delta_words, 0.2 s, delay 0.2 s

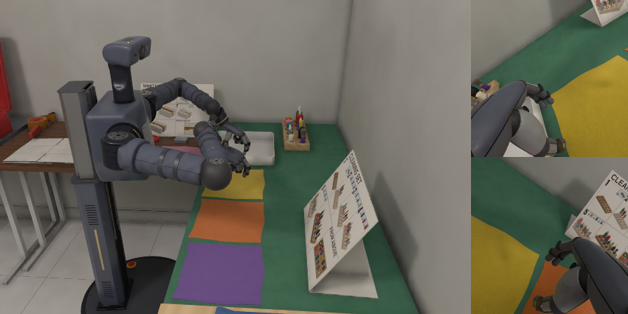R -7 720 1298, 3 99 13, 100 -2 -8, 60, tips 15 9 124, 24 84 125, 6 84 125, -10 40 66, -21 39 60. L -1 741 1534, 1 99 -14, -100 2 8, 59, tips 15 -10 125, 24 -84 125, 6 -84 125, -10 -40 66, -21 -40 59. Base. Camera 842, 0 45 89, 100 1 0

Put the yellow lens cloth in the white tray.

R left 8 down 57 away 29 tipaway 0 open 1t500500500i500500499m500500500r500500500l500500500 L left 1 down 42 near 10 tipaway 0 open 1t500500500i499500500m500500500r500500500l499500499 B500500500
